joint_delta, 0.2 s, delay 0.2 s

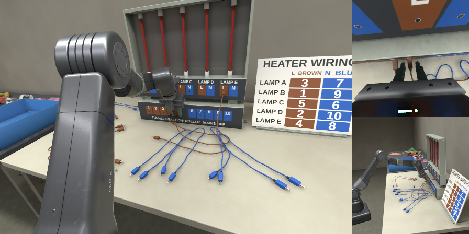R joints 2 51 52 -8 53 20, 794 -112 67, 40 -13 -91, -30 -95 0, 27. Torso joints 322. Base. Camera 45 -176 430, 89 8 -45, 5 -99 -9

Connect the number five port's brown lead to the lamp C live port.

R499474528508497481500 B500500500
